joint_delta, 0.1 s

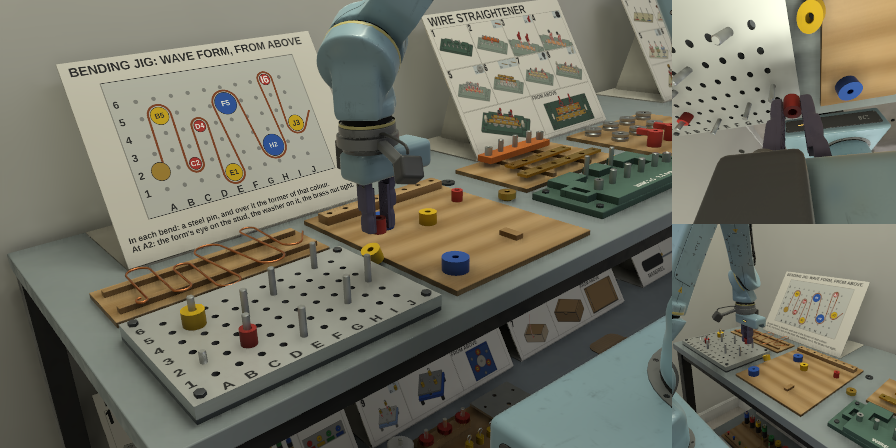R joints 2 22 32 125 -30 44 31, 414 160 87, -1 0 -100, 2 -100 0, 17. Torso joints 458. Camera -156 589 368, 78 -51 -37, -57 -82 -6

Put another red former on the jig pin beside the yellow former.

R424529498446483532559483 T499
